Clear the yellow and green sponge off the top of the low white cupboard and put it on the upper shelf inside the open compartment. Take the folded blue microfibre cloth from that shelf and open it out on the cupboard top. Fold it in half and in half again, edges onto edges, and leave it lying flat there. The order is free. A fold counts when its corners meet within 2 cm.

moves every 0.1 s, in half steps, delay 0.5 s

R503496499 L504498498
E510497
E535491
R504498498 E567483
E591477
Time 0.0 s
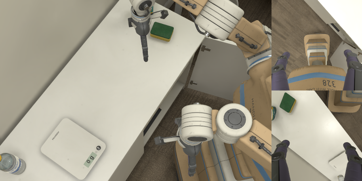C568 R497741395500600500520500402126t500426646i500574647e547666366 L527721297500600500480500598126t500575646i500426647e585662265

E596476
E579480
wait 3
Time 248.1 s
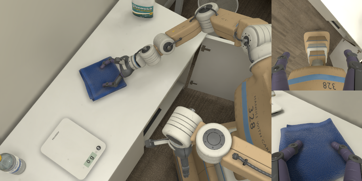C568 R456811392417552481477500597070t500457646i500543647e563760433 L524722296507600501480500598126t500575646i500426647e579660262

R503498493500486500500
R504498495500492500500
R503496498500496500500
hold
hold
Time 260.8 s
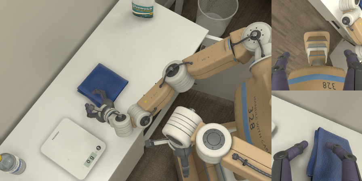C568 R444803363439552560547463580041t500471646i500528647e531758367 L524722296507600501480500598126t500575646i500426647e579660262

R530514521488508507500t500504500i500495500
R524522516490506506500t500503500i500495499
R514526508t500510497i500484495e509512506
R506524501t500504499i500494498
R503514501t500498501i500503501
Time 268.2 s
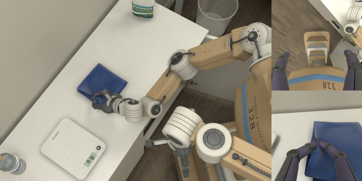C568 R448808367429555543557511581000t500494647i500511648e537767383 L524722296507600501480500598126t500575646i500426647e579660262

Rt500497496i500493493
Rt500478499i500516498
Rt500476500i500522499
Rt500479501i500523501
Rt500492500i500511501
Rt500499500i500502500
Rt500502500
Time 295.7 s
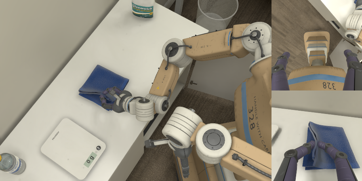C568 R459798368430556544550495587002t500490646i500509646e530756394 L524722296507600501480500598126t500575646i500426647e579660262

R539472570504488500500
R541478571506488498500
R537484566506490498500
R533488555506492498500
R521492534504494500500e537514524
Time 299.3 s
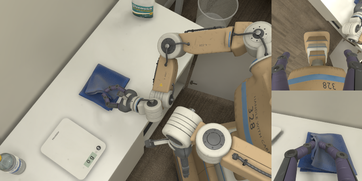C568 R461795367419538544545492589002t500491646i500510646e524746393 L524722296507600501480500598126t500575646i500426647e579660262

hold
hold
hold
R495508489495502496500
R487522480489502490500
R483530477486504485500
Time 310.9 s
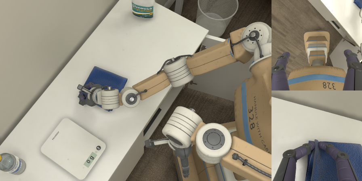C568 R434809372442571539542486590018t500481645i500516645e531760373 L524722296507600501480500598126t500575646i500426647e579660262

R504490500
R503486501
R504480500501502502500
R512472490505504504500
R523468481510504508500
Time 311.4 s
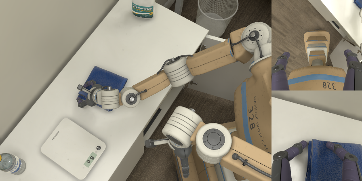C568 R434809372442571539542486590045t500469646i500530646e531760373 L524722296507600501480500598126t500575646i500426647e580660262

R537470472514506510500
R545478469515506509500
R550486466515506509500e500500496
R553492464515508509500
R547496470513508509500
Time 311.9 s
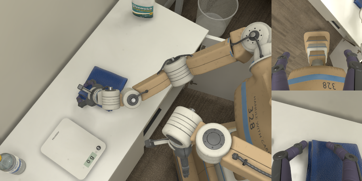C568 R436804370440568542544484588045t500469646i500530646e532761374 L524722296507600501480500598126t500575646i500426647e580660262

R541496474511506507500
R524494485508504505500
hold
hold
hold
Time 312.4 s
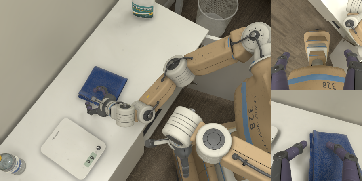C568 R448801362437557553550477583045t500469646i500530646e532761373 L524722296507600501480500598126t500575646i500426647e579660262

R515480498496494500500t500488500i500512500
R528462496490488504500t500477500i500523500
R541448498486480504500
R552442500483476504500
R563444503482472502500
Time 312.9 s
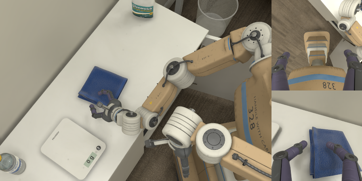C568 R451801361437554556552476582045t500469646i500530646e532760371 L524722296507600501480500598126t500575646i500426647e579660262

R569450504484472501500
R571454504486472500500
R569460504486474497500
R556468502489478498500
R539478501492486498500
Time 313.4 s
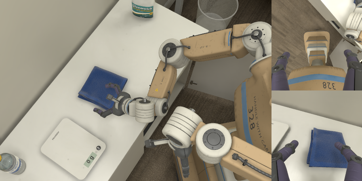C568 R461790360427558536536488592090t500446646i500553647e527751393 L524722296507600501480500598126t500575646i500426647e579660262

R521486499496492500500
hold
R505496497500500500500
hold
hold
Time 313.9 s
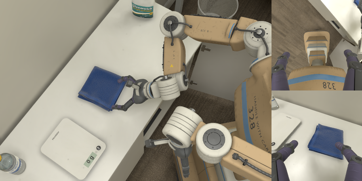C568 R475781360422561513516499599090t500446646i500553646e529742410 L524722296507600501480500598126t500575646i500426647e579660262

hold
hold
hold
hold
hold
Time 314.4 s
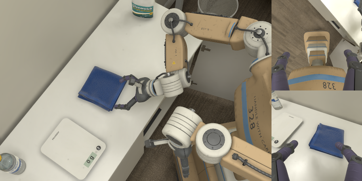C568 R476781360422562512515500599090t500446646i500553646e529742411 L524722296507600501480500598126t500575646i500426647e579660262

hold
hold
hold
hold
hold
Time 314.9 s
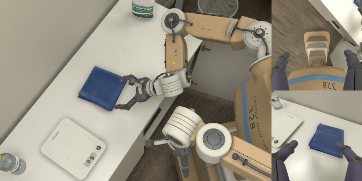C568 R476781360422562512515500599090t500446646i500553646e529742411 L524722296507600501480500598126t500575646i500426647e579660262

done
